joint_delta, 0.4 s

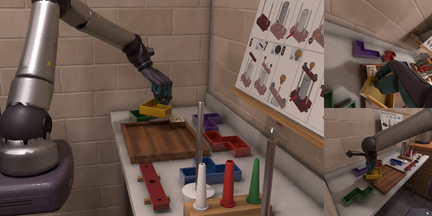R joints -74 37 -29 82 -22 64 95, 454 366 97, -1 0 -100, 82 -58 -1, 0, tips 14 41 124, 21 54 125, 5 53 125, -10 33 65, -21 41 53. Torso joints 604. Base. Camera 238 -846 457, 17 94 -29, 98 -18 0

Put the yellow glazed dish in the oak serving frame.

R485547460473612695740500t505531484i499485493m500485491r500500500l500500500 B500500500
